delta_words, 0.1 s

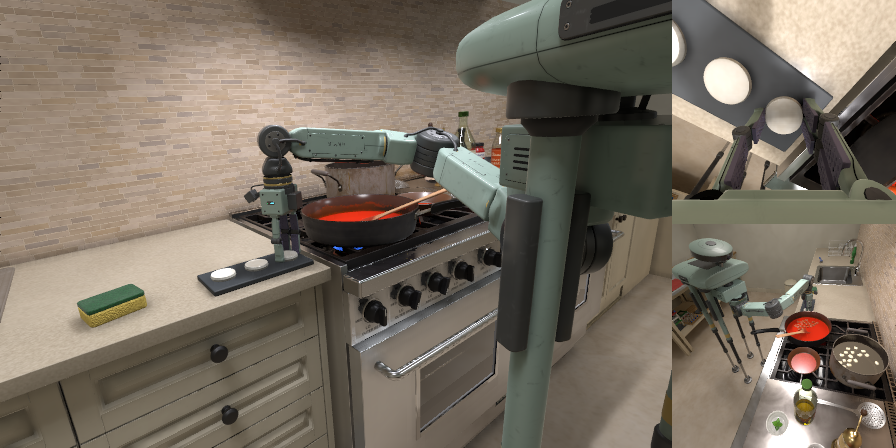R -135 282 803, 0 100 0, 33 0 94, 47. Base. Camera 1224, -2 27 96, 100 6 0

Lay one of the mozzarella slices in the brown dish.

R right 0 tipaway 0 close 2 B500500500
